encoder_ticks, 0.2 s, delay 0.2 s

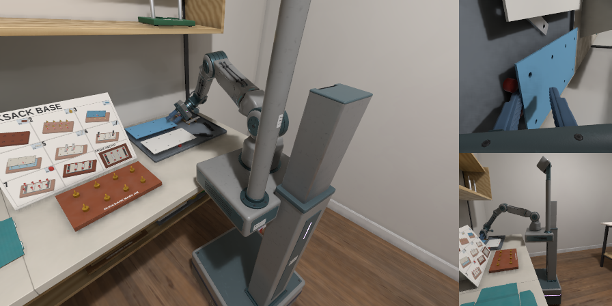R joints 3 68 -10 72 -108 -76 -54, 684 101 40, 3 85 -52, -9 52 85, 36. Torso joints 553. Base. Camera -375 513 593, 64 -53 -56, -59 -80 8
2078,2818,1937,2862,816,1185,1431,36,553,0,0,2048

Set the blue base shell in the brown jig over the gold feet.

2079,2818,1937,2861,816,1184,1431,0,553,0,0,2048
